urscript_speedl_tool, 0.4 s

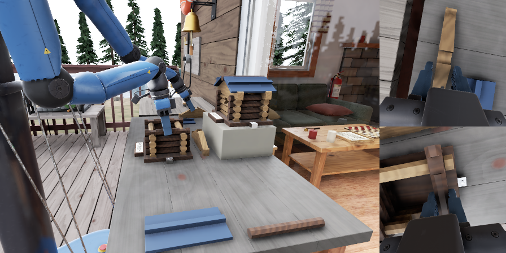R -77 255 732, 17 98 3, 21 -1 -98, 22. L 18 300 1291, 49 87 10, 21 0 -98, 36. Base. Camera 362, 1 31 95, 100 -2 0

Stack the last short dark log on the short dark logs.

speedl(in_tool([0.000, 0.000, 0.004, 0.00, 0.00, 0.00]), a=5) # right
rq_move(162) # right
speedl(in_tool([-0.005, 0.000, 0.005, -0.01, 0.00, 0.00]), a=5) # left
rq_move(255) # left
set_base([0.000, 0.000, 0.000])
